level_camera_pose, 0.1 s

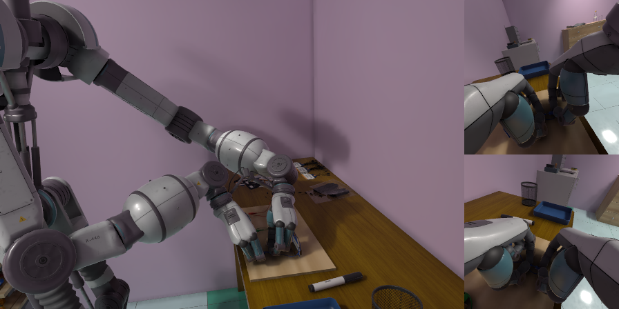R 30 526 777, 36 92 16, 18 10 -98, 0, tips 24 48 133, 28 68 136, 9 55 81. L 69 526 780, -30 93 -23, -23 16 96, 0, tips 24 -48 133, 28 -65 136, 9 -56 79. Base. Camera 535, -2 28 96, 100 8 0
R508632444536592516518510402000t500500500i500500500m500500500 L517632445470593477477516596000t500500500i500500500m500500500 B500500500

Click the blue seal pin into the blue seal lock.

Rt501503499i500497498 Lt502492496i502509494
